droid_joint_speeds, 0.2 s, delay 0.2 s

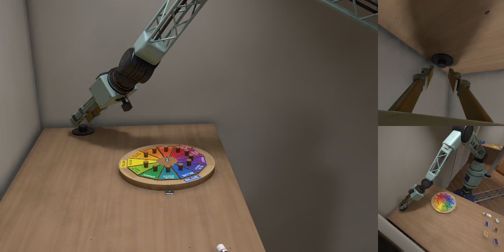R joints -22 58 83 59 -18 -44, 1129 345 55, 76 2 -65, -3 100 0, 52. Torso joints 143. Base. Camera -56 1311 577, 56 -75 -35, -80 -60 0

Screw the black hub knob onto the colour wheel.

[0.00, 0.02, 0.00, -0.05, -0.01, 0.05, 0.70, 0.000, 0.000, 0.000, 0.00]
